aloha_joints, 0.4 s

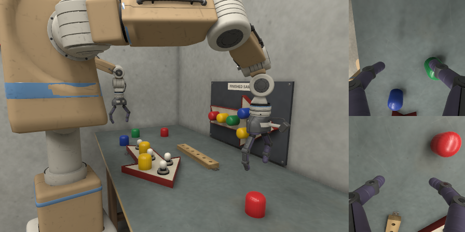R joints 98 32 -125 62 -65 20 -58, 479 -385 106, 0 0 -100, -100 -1 0, 75, tips 0 -46 146, 0 46 146. L joints 103 58 -127 72 -67 14 -75, 389 531 106, 0 0 -100, 100 0 0, 75, tips 0 46 146, 0 -46 146. Torso joints 564. Base. Camera -87 -752 351, 56 81 -16, 82 -57 0
[1.799, 1.015, -2.216, 1.263, -1.161, 0.242, -1.311, 0.60, 0.000, 0.046, 0.146, 0.000, -0.046, 0.146, 1.711, 0.556, -2.175, 1.076, -1.134, 0.342, -1.015, 0.60, 0.000, -0.046, 0.146, 0.000, 0.046, 0.146, 0.564, 0.000, 0.000, 0.000]

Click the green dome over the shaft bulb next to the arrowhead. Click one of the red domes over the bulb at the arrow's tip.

[1.798, 1.014, -2.216, 1.261, -1.161, 0.243, -1.311, 0.60, 0.000, 0.046, 0.146, 0.000, -0.046, 0.146, 1.711, 0.556, -2.175, 1.076, -1.134, 0.342, -1.015, 0.60, 0.000, -0.046, 0.146, 0.000, 0.046, 0.146, 0.564, -0.008, 0.018, -0.161]
